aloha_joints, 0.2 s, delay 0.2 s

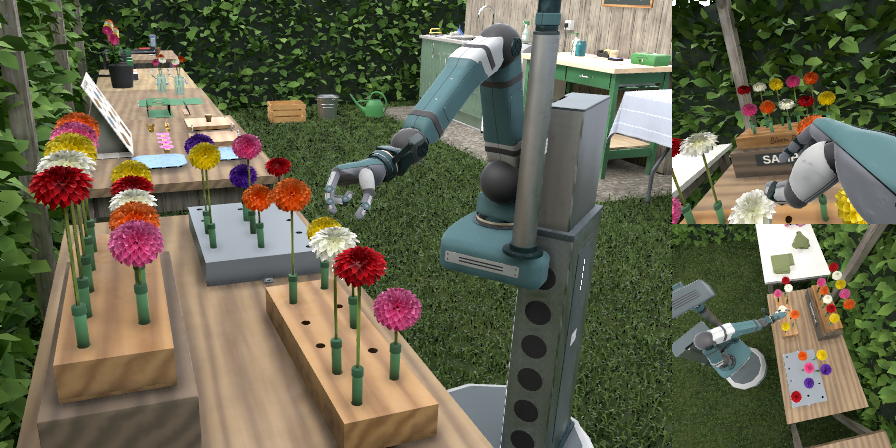R joints -79 7 120 -19 57, 140 598 204, -37 74 -56, 79 56 22, 20, tips 15 23 124, 15 71 126, 7 44 74. Torso joints 491. Base. Camera -477 1546 581, 53 -78 -34, -83 -56 1
[-1.377, 0.117, 2.100, -0.332, 0.999, 0.20, 0.015, 0.023, 0.124, 0.015, 0.071, 0.126, 0.007, 0.044, 0.074, 0.491, 0.000, 0.000, 0.000]

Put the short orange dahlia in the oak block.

[-1.265, -0.043, 2.203, -0.240, 0.296, 0.21, 0.015, 0.022, 0.124, 0.015, 0.072, 0.126, 0.007, 0.044, 0.074, 0.490, 0.000, 0.000, 0.000]
